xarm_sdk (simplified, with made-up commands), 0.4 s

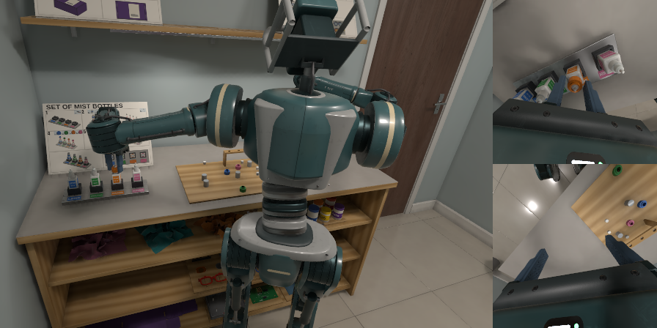R 416 3 256, 0 0 -100, 0 100 0, 110. L 164 661 100, 0 0 -100, -13 -99 0, 34. Base. Camera -767 36 663, 89 11 -44, 17 -98 8
right.set_servo_cartesian([416.4, 3.0, 256.1, -180.0, 0.0, 180.0])
right.set_gripper_position(850)
left.set_servo_cartesian([163.8, 660.7, 100.3, -179.8, 0.2, -7.3])
left.set_gripper_position(264)
base.move(0.0, 0.0, 0.0)

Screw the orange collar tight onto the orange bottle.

right.set_servo_cartesian([416.5, 3.0, 256.1, -180.0, 0.0, 180.0])
left.set_servo_cartesian([163.9, 660.8, 100.3, -180.3, 0.1, -18.8])
left.set_gripper_position(102)
base.move(0.1, 0.1, 0.0)
